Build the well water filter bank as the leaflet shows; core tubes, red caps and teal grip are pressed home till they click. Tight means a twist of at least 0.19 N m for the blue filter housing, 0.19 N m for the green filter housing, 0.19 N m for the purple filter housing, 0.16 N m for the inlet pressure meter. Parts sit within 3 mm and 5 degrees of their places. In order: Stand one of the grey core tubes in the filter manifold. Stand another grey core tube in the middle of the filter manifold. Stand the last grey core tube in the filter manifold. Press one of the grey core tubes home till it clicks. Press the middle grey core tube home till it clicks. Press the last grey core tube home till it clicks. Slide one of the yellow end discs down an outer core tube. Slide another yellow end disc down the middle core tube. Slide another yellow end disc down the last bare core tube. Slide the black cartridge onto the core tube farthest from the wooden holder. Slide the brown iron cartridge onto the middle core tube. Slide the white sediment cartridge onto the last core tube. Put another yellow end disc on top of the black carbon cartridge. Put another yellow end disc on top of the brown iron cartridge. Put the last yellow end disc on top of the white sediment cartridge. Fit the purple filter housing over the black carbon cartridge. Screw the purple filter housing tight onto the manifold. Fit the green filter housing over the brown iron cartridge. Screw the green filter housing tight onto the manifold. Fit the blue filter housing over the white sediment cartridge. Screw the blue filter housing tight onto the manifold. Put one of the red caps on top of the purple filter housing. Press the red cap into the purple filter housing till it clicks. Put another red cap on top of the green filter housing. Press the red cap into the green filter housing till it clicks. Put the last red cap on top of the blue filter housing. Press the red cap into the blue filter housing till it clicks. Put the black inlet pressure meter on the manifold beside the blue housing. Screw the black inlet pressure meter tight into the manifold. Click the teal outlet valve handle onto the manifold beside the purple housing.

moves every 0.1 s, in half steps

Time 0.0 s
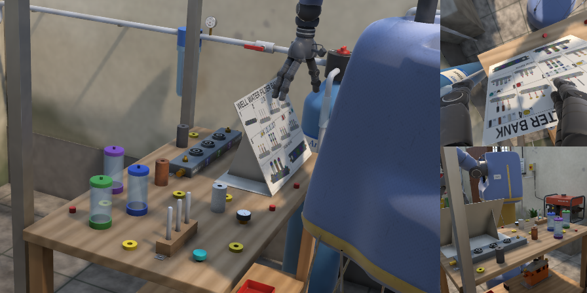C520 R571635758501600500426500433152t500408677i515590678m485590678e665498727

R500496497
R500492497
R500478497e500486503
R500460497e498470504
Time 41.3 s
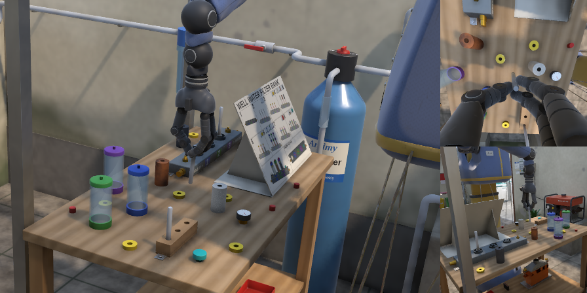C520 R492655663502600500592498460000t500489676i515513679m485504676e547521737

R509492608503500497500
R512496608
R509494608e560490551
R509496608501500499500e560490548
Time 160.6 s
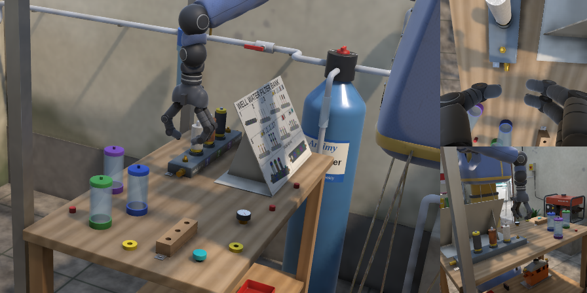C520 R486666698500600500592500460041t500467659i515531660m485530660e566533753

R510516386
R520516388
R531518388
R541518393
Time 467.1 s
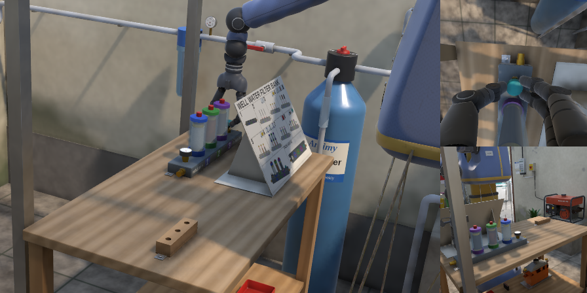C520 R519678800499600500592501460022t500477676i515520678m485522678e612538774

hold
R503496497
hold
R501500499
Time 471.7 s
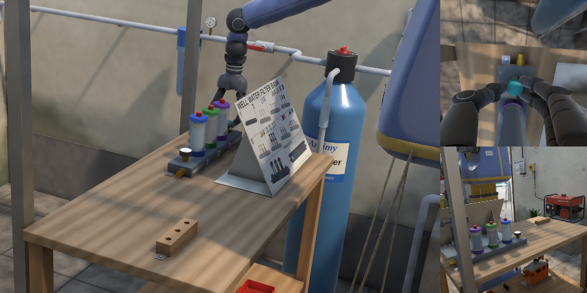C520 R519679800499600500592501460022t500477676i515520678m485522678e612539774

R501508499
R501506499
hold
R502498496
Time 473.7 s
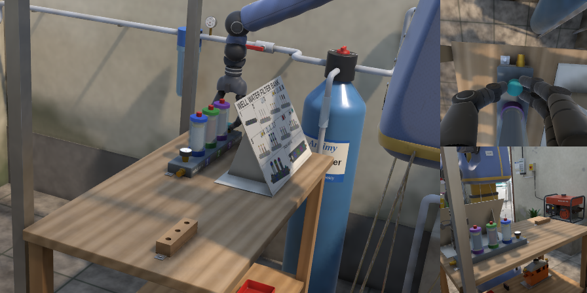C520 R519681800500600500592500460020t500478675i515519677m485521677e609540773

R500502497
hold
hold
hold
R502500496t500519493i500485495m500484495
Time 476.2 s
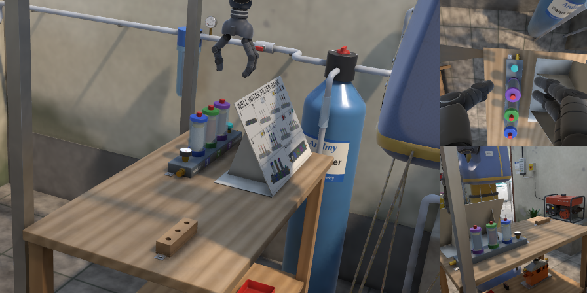C520 R519631800499600500592501460079t500449676i515550678m485550678e622516776

hold
hold
hold
hold
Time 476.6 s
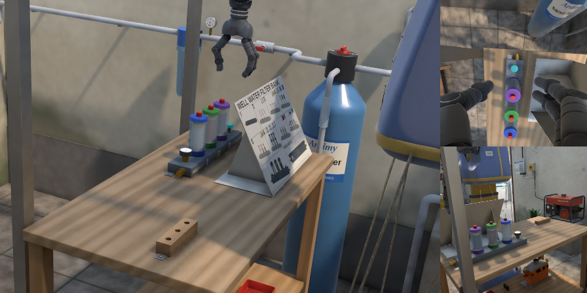C520 R519631800499600500592501460079t500449676i515550678m485550678e622516776

hold
hold
hold
hold
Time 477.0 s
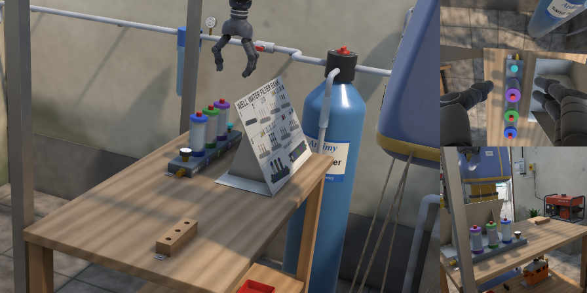C520 R519631800499600500592501460079t500449676i515550678m485550678e622516776

done
